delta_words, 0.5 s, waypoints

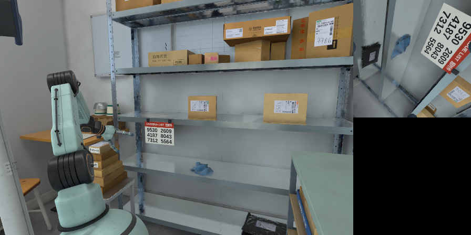R -345 333 1331, 61 50 61, 37 -86 34, 142, tips 0 -82 147, 71 41 146, -71 41 147. Base. Camera 1169, 0 15 99, 100 2 0

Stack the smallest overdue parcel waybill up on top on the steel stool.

R right 68 up 28 near 18 tipaway 1 cw 7 tipright 1t500499500i500500501m500500500 B500500500
